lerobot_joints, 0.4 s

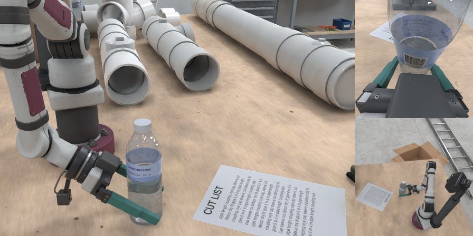R joints 113 53 135 -65 -69 10, 92 -314 836, 78 -35 -53, -41 -91 0, 80. Camera -91 -872 1278, 34 84 -41, 93 -38 0
{"j1.pos": 112.9, "j2.pos": 53.3, "j3.pos": 134.8, "j4.pos": -64.9, "j5.pos": -69.0, "j6.pos": 9.6, "grip.pos": 100}

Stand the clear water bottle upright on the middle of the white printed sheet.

{"j1.pos": 112.9, "j2.pos": 53.5, "j3.pos": 134.7, "j4.pos": -64.7, "j5.pos": -68.7, "j6.pos": 9.2, "grip.pos": 100}
